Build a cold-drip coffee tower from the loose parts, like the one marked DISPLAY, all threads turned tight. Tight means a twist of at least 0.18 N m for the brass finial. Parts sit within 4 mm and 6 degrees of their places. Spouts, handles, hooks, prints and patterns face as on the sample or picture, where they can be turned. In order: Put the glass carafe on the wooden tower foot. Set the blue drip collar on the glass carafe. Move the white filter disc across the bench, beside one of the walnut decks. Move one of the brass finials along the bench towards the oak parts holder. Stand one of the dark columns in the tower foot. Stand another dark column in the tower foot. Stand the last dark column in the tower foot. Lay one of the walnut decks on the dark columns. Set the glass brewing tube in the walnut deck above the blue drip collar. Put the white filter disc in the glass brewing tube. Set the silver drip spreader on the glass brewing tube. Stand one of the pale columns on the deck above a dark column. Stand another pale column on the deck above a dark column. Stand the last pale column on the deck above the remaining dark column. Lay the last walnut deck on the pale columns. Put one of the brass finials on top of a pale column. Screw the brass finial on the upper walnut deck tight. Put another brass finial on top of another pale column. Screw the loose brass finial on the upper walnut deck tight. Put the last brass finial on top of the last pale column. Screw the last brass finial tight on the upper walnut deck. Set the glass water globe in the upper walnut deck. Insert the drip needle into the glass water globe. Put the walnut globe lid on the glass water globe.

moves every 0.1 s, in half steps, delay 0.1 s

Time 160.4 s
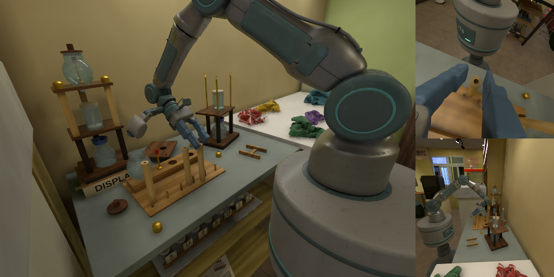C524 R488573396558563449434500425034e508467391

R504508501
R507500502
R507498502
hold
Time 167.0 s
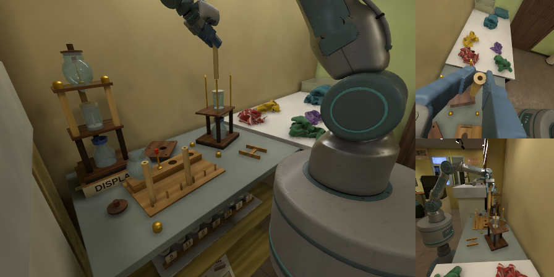C524 R511494476561565546561499421020e539440380

R504506499
R502510500500500500500
R502512501
R502498501
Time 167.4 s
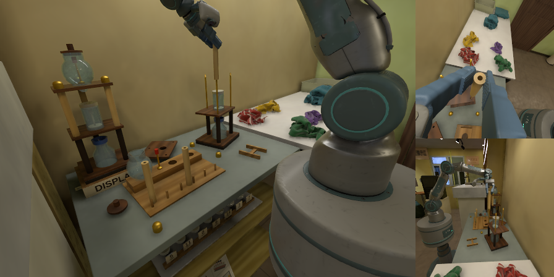C524 R511495476561564546561500421020e539440380

hold
R504498499
hold
hold
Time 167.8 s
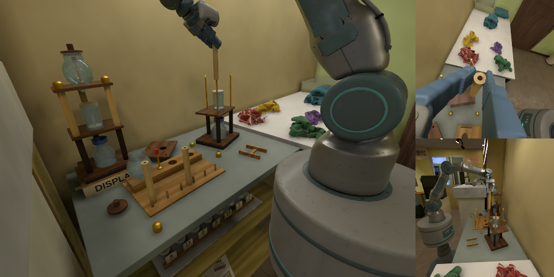C524 R511495477561564546561499421020e539440381

hold
R504498499
R506498499
R506498501
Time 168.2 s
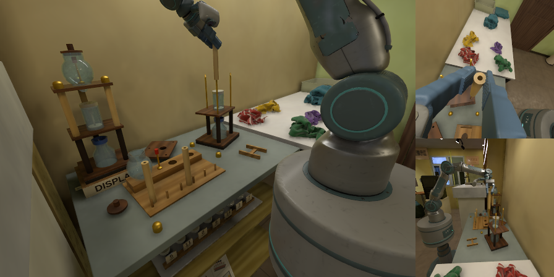C524 R511495476561564546561499421020e539440380

R504496501
R500498500
R498498499
R499498496
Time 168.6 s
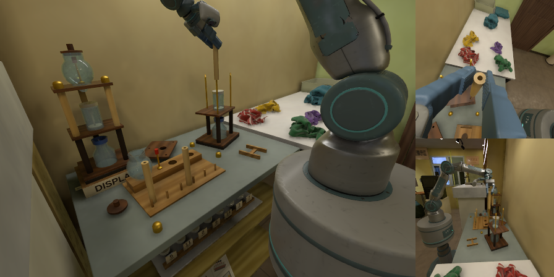C524 R511495477561565546561499421020e539440381

R502496493
hold
R507496494
R508498498
